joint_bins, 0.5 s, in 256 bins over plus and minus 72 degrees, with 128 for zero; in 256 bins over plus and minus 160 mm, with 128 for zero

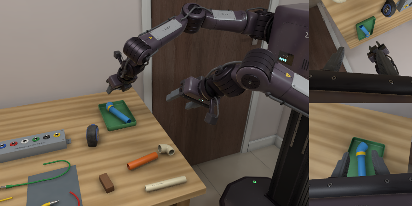R joints 100 21 -125 48 -84 -16 12, 660 -420 936, 15 -70 -70, -97 -25 4, 44. L joints 67 28 -51 90 -68 -1 24, 568 -55 1027, 19 -77 -61, 84 -19 51, 65. Torso joints 681. Camera 957 536 1407, -40 -78 -48, -89 46 0

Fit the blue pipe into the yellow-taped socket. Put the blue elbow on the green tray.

done
